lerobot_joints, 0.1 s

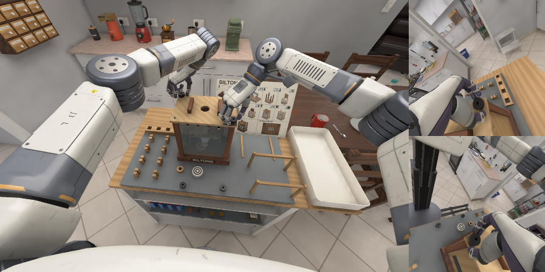R joints 89 26 -84 75 123 -85 -75, 539 -54 310, 0 0 -100, -55 83 0, 33, tips 15 23 124, 24 71 126, 6 71 125, -10 40 66, -21 39 59. L joints 95 4 -99 38 73 -115 132, 676 167 308, 0 0 -100, 23 -97 0, 34, tips 15 -22 124, 24 -71 126, 6 -71 125, -10 -40 66, -21 -39 59. Torso joints 862. Base. Head 6 50. Camera 127 8 690, 64 7 -76, 11 -99 0
{"right_j1.pos": 88.7, "right_j2.pos": 26.4, "right_j3.pos": -83.9, "right_j4.pos": 75.2, "right_j5.pos": 123.1, "right_j6.pos": -85.1, "right_j7.pos": -74.9, "right_grip.pos": 34, "right_thumb_x.pos": 15.0, "right_thumb_y.pos": 22.7, "right_thumb_z.pos": 124.2, "right_index_x.pos": 24.0, "right_index_y.pos": 70.7, "right_index_z.pos": 125.8, "right_middle_x.pos": 6.2, "right_middle_y.pos": 70.8, "right_middle_z.pos": 125.5, "right_ring_x.pos": -9.6, "right_ring_y.pos": 39.7, "right_ring_z.pos": 65.9, "right_little_x.pos": -21.1, "right_little_y.pos": 39.0, "right_little_z.pos": 59.4, "left_j1.pos": 94.8, "left_j2.pos": 3.5, "left_j3.pos": -98.8, "left_j4.pos": 38.2, "left_j5.pos": 73.1, "left_j6.pos": -115.1, "left_j7.pos": 131.9, "left_grip.pos": 35, "left_thumb_x.pos": 15.1, "left_thumb_y.pos": -22.3, "left_thumb_z.pos": 124.1, "left_index_x.pos": 23.9, "left_index_y.pos": -70.8, "left_index_z.pos": 125.5, "left_middle_x.pos": 6.1, "left_middle_y.pos": -70.8, "left_middle_z.pos": 124.8, "left_ring_x.pos": -9.9, "left_ring_y.pos": -40.0, "left_ring_z.pos": 65.9, "left_little_x.pos": -21.4, "left_little_y.pos": -39.0, "left_little_z.pos": 59.3, "t1.pos": 862.5, "forward.pos": 0.0, "left.pos": 0.0, "turn_left.pos": 0.0, "pan.pos": 6.1, "tilt.pos": 49.7}

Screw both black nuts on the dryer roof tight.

{"right_j1.pos": 88.7, "right_j2.pos": 26.5, "right_j3.pos": -83.9, "right_j4.pos": 75.4, "right_j5.pos": 123.0, "right_j6.pos": -84.8, "right_j7.pos": -74.4, "right_grip.pos": 24, "right_thumb_x.pos": 15.0, "right_thumb_y.pos": 32.7, "right_thumb_z.pos": 124.2, "right_index_x.pos": 24.0, "right_index_y.pos": 64.7, "right_index_z.pos": 125.8, "right_middle_x.pos": 6.2, "right_middle_y.pos": 65.8, "right_middle_z.pos": 125.5, "right_ring_x.pos": -9.6, "right_ring_y.pos": 39.8, "right_ring_z.pos": 65.9, "right_little_x.pos": -20.8, "right_little_y.pos": 38.9, "right_little_z.pos": 59.4, "left_j1.pos": 94.9, "left_j2.pos": 3.8, "left_j3.pos": -98.8, "left_j4.pos": 38.8, "left_j5.pos": 73.1, "left_j6.pos": -114.9, "left_j7.pos": 131.8, "left_grip.pos": 23, "left_thumb_x.pos": 15.1, "left_thumb_y.pos": -32.3, "left_thumb_z.pos": 124.1, "left_index_x.pos": 23.9, "left_index_y.pos": -64.8, "left_index_z.pos": 125.5, "left_middle_x.pos": 6.1, "left_middle_y.pos": -60.8, "left_middle_z.pos": 124.8, "left_ring_x.pos": -10.0, "left_ring_y.pos": -40.1, "left_ring_z.pos": 65.6, "left_little_x.pos": -21.0, "left_little_y.pos": -39.1, "left_little_z.pos": 59.1, "t1.pos": 862.5, "forward.pos": 0.0, "left.pos": 0.0, "turn_left.pos": 0.0, "pan.pos": 6.2, "tilt.pos": 49.6}
